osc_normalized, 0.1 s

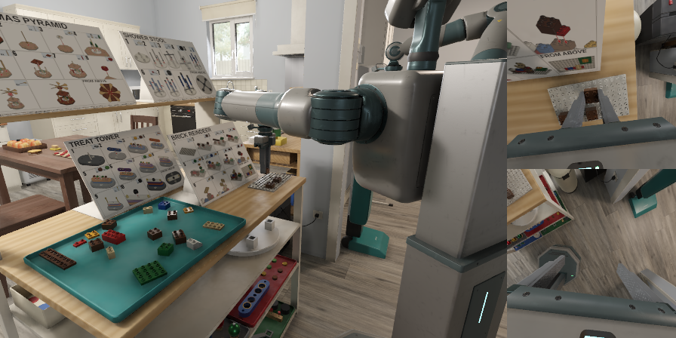R 460 -390 305, 0 0 -100, 0 -100 0, 128. L 714 79 55, 0 1 -100, 57 -82 -1, 31. Base. Camera -431 671 458, 87 -40 -30, -42 -91 -1

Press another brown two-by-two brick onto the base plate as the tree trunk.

[0.000, 0.000, 0.000, 0.000, 0.000, 0.000, -1.00, 0.037, -0.054, -0.022, 0.000, -0.001, 0.011, 1.00, 0.000, 0.000, 0.000]
